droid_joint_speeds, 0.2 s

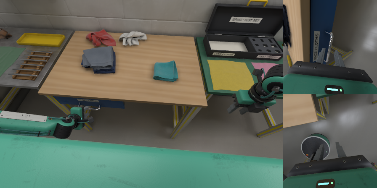R joints 90 81 -105 131 -100 78 -128, 400 -370 932, 1 0 -100, 0 -100 0, 40. L joints 60 69 -123 122 -20 -55 23, 427 350 738, 71 -1 -71, -71 0 -71, 31. Torso joints 661. Base. Head 5 57. Camera 123 6 1439, 54 5 -84, 9 -100 0

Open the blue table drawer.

[0.00, 0.00, 0.00, 0.00, 0.00, 0.00, 0.00, 0.63, -0.01, -0.03, 0.02, -0.07, 0.01, 0.03, 0.02, 0.71, 0.000, 0.000, 0.000, 0.00, 0.00, 0.00]
